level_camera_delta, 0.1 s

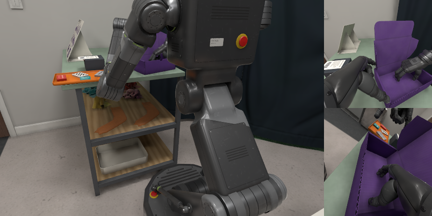R -11 311 1242, -1 100 1, -96 -1 -26, 76, tips 15 2 125, 24 92 125, 6 92 125, -10 40 66, -21 39 59. L -140 185 1124, 44 78 45, 55 16 -82, 72, tips 15 12 123, 14 -106 123, 6 -43 74, -10 -40 66, -22 -39 60. Base. Camera 1148, 1 44 90, 100 -2 0

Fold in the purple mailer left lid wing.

R503514499499500499496t501505500i500500500m499503501r500500500l500500500 L519506516505500513498t500500500i502502502m500500500r500500500l500500500 B500500500
